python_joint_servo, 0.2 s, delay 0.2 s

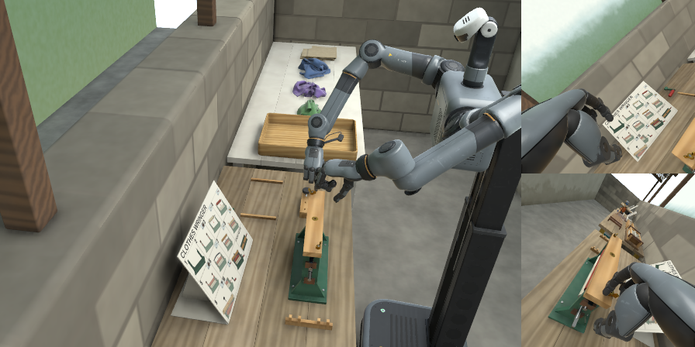R joints 96 37 -127 89 2 21 84, 512 51 244, -2 4 -100, 3 100 4, 26, tips 17 17 124, 26 75 125, 6 44 75, -13 40 67. L joints 34 146 -72 119 24 30 83, 443 492 511, 28 -7 -96, -93 24 -28, 26, tips 16 -18 124, 26 -75 125, 6 -44 75, -13 -40 67. Torso joints 826. Base. Camera 396 1559 1225, 18 -83 -53, -97 -22 2
right.servo_j([1.683, 0.648, -2.211, 1.546, 0.033, 0.374, 1.463])
right.gripper.move(0.026)
right.move_thumb(0.017, 0.017, 0.124)
right.move_index(0.026, 0.075, 0.125)
right.move_middle(0.006, 0.044, 0.075)
right.move_ring(-0.013, 0.040, 0.067)
left.servo_j([0.597, 2.549, -1.253, 2.085, 0.417, 0.521, 1.445])
left.gripper.move(0.026)
left.move_thumb(0.016, -0.018, 0.124)
left.move_index(0.026, -0.075, 0.125)
left.move_middle(0.006, -0.044, 0.075)
left.move_ring(-0.013, -0.040, 0.067)
torso.move(0.826)
base.move(0.000, 0.000, 0.000)

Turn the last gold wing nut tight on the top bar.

right.servo_j([1.663, 0.604, -2.186, 1.481, -0.007, 0.429, 1.463])
left.servo_j([0.595, 2.549, -1.249, 2.082, 0.416, 0.523, 1.448])
left.gripper.move(0.025)
left.move_index(0.026, -0.075, 0.124)
torso.move(0.825)
